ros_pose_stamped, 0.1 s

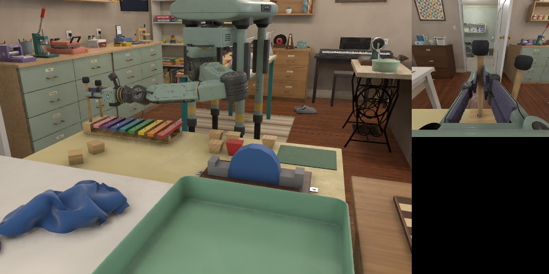R 621 -298 170, 20 -98 -4, -98 -20 0, 10. Base. Camera 1542 820 471, -80 -49 -34, -52 86 0
pose: {position: {x: 0.6208, y: -0.2985, z: 0.1703}, orientation: {x: 0.561, y: -0.455, z: 0.535, w: 0.438}}
gripper: {position: 0.0105}
base: {forward: 0.0000, left: 0.0000, turn_left: 0.000}

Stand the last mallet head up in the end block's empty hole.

pose: {position: {x: 0.6208, y: -0.2985, z: 0.1543}, orientation: {x: 0.561, y: -0.455, z: 0.535, w: 0.438}}
gripper: {position: 0.0000}
base: {forward: 0.0000, left: 0.0001, turn_left: 0.000}
